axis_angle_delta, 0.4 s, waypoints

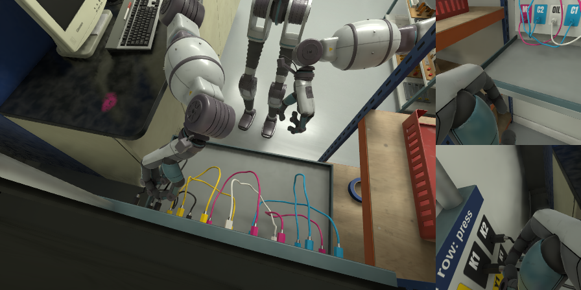R 961 -25 1002, 69 18 -70, 5 -98 -20, 0, tips 26 48 132, 28 65 136, 9 56 78. L 527 205 846, 36 -29 -89, -63 -78 0, 17, tips 24 -32 133, 26 -84 135, 9 -55 93. Base. Camera 1010 198 1539, -40 -25 -88, -40 91 -7

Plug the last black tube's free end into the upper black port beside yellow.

right position: -0.3 0.0 -0.1; rotation: -0.49 0.76 0.43 0.4; gripper: 0.0; thumb: 0.3 2.6 -1.6; index: 0.6 -2.5 -2.0; middle: 0.0 0.0 0.0
left position: 0.2 0.0 -0.2; rotation: -0.15 0.99 -0.02 0.3; gripper: 1.7; thumb: 0.0 0.0 0.0; index: 0.0 0.0 0.0; middle: 0.0 0.1 0.0
base: 0.0 0.0 0.0
